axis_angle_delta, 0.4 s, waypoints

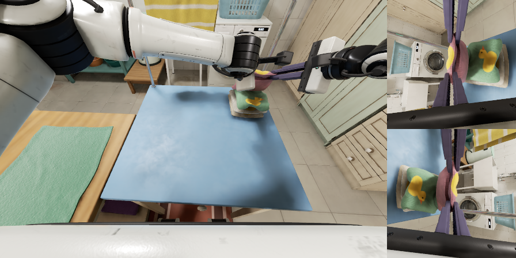R 600 -304 972, 77 26 -58, 63 -16 76, 8. L 609 -198 973, 74 -39 -55, -64 -15 -75, 8. Base. Head 0 52. Camera 145 0 1228, 61 0 -79, 0 -100 0

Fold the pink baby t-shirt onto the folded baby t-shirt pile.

right position: -2.1 0.1 -2.5; rotation: 0.99 -0.04 0.11 0.4; gripper: 0.8
left position: -2.0 0.1 -2.4; rotation: 0.40 0.59 0.70 0.1; gripper: 0.8
base: 0.0 0.0 0.0
